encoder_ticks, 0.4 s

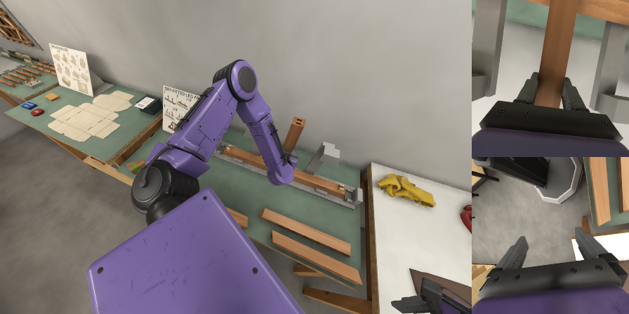R joints 138 65 34 127 86 100 -93, 324 -263 301, -38 4 -93, 88 34 -34, 94. L joints 113 25 26 115 -2 93 -61, 562 269 229, 80 42 -42, -46 89 0, 47. Torso joints 821. Base. Head 52 54. Camera 96 58 808, 36 46 -81, 79 -62 0
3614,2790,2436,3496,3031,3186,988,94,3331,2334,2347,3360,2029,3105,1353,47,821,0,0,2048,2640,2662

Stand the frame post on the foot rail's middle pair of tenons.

3612,2787,2438,3493,3033,3186,987,94,3314,2327,2345,3346,2022,3106,1361,36,821,0,0,2048,2639,2662
